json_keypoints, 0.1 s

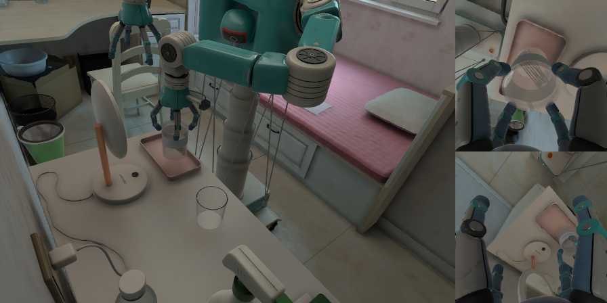R 450 9 269, 0 0 -100, 0 100 0, 126, tips 0 -73 123, 72 0 123, 0 72 123, -72 0 123. L 441 197 129, 1 -4 -100, 40 91 -4, 69, tips 0 43 123, 43 0 122, 0 -39 123, -40 0 123. Camera 772 772 574, -54 -58 -61, -78 61 12
{"right": {"points": [449.8, 9.4, 389.1, 449.5, -63.7, 269.1, 449.5, 82.4, 269.1], "thumb": [0.0, -72.5, 123.2], "index": [72.4, 0.0, 123.3], "middle": [0.0, 72.4, 123.3], "ring": [-72.4, 0.0, 123.3]}, "left": {"points": [439.3, 202.0, 248.8, 458.6, 237.4, 127.4, 422.7, 156.1, 130.5], "thumb": [0.0, 43.5, 123.0], "index": [42.8, 0.0, 122.5], "middle": [0.0, -39.0, 122.8], "ring": [-39.5, 0.0, 122.6]}}

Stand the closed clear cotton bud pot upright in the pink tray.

{"right": {"points": [449.6, 9.3, 389.2, 449.4, -63.7, 269.2, 449.5, 82.4, 269.2]}, "left": {"points": [441.2, 202.5, 235.4, 456.7, 230.5, 113.9, 426.2, 163.0, 117.1], "thumb": [0.0, 16.8, 115.6], "index": [5.8, 3.0, 108.5], "middle": [-1.0, -4.0, 108.8], "ring": [-3.5, 3.0, 108.6]}}
